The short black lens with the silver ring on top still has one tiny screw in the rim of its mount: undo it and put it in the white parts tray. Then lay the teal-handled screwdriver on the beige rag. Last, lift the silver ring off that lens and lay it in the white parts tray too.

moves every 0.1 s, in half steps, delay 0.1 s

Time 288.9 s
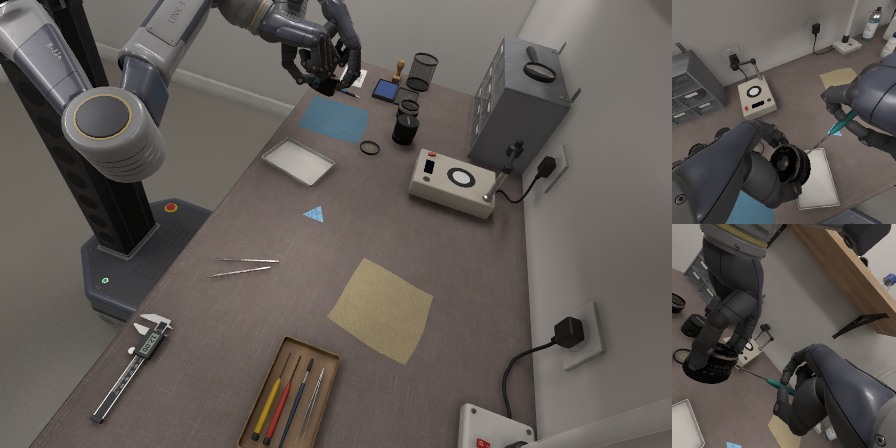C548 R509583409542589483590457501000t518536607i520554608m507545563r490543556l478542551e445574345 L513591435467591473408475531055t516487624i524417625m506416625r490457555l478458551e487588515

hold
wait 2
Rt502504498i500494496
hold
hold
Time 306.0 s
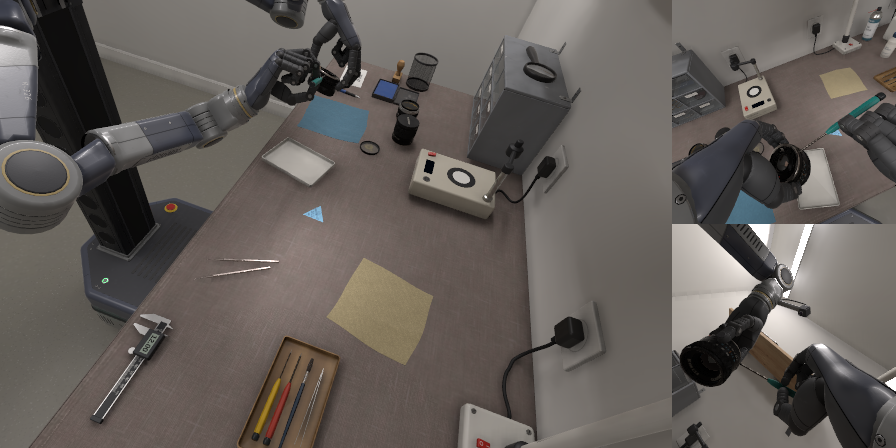C548 R510581411600497504495408538000t517535607i519554608m507545564r490543557l478542552e422587332 L513591435467591473408475531055t516487624i524417625m507416625r490457555l478458551e487588515

R498500501492488464500
R496500501492486464500
R496500501492486464500
R498500501492486464500
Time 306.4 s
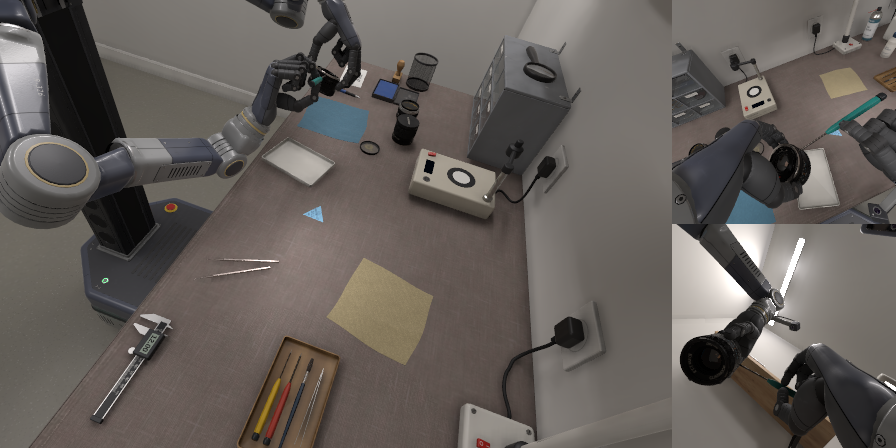C548 R509581411594471515467415542000t517535607i519554609m507545564r490543557l478542552e428586334 L513591435467591473408475531055t517487625i523417625m506417625r490457555l478458551e487588515

R500500500491488467500
R500500500492488469500t502504498
R498498501496492480500 Lt502458487
R498498501
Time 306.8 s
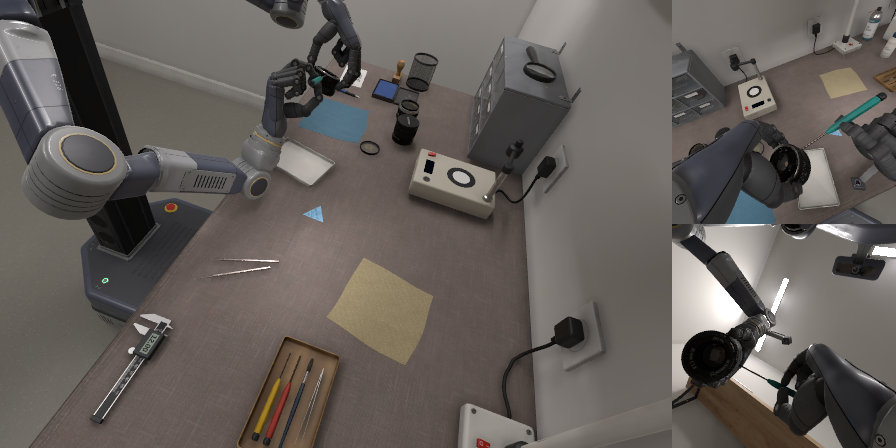C548 R509580411584452525446427542000t518535607i519554608m507545564r490543557l478542552e433586338 L513591435467591473408475531055t517487625i523417625m506417625r490457555l478458551e487588515

hold
hold
hold
hold
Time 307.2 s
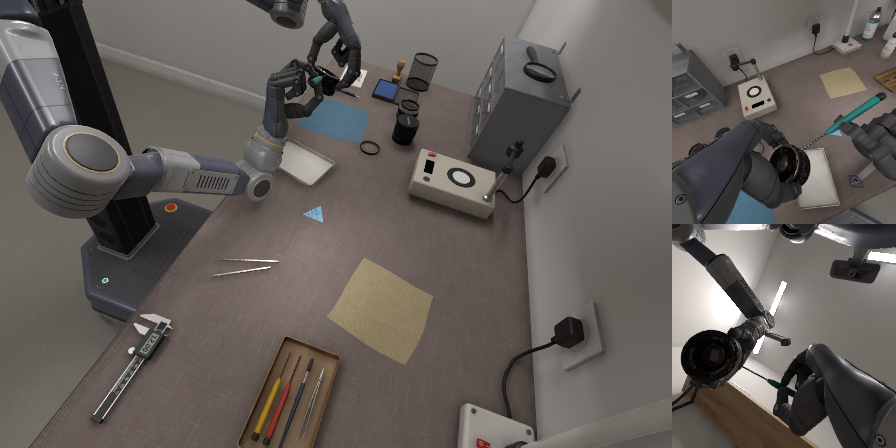C548 R509580411584452525446427542000t518535607i519554608m507545564r490543557l478542552e433586338 L513591435467591473408476531055t516487624i523417625m506417625r490457555l478458551e487588515

R497498499
R497496497
R497496497
R496496495501502502500
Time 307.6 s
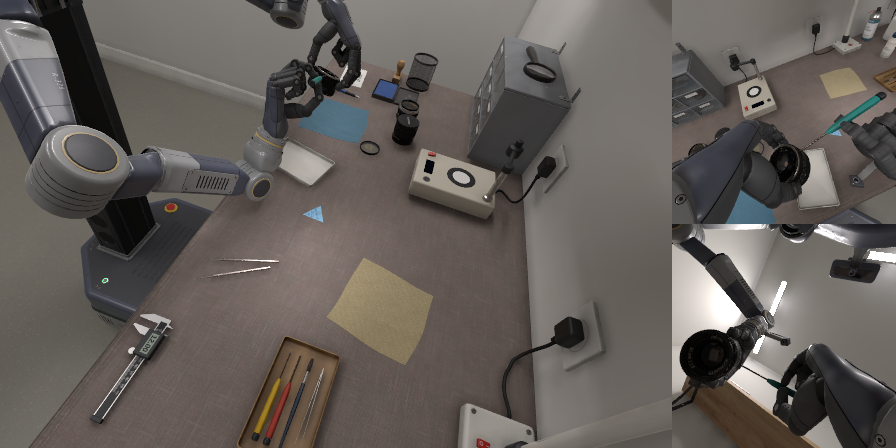C548 R509580411584452525446427542000t518535607i519554608m507545564r490543557l478542552e433585338 L513591435467591473408475531055t516487624i523417625m506417625r490457555l478458551e487588515

R496496495504508516500
R497494497508514536500
R497492497513522555500e452498467
R495492498516526567500e443510471
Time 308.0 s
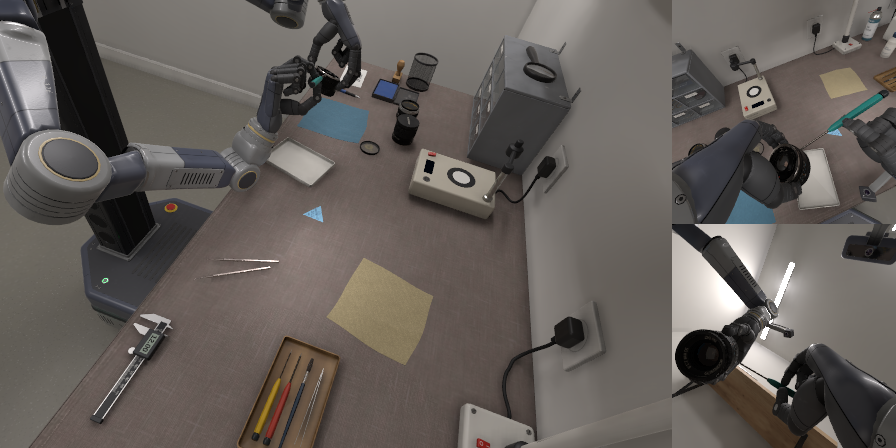C548 R510580410596474513471414541000t518535607i519554608m507545564r490543557l478542552e426585333 L513591435467591473408475531055t516487624i523417625m506417625r490457555l478458551e487588515

R493494499515524565500e435542487
R496496500513520555500e435574509
R499494498512518551500e452582530
R500492500511518549500e487556533
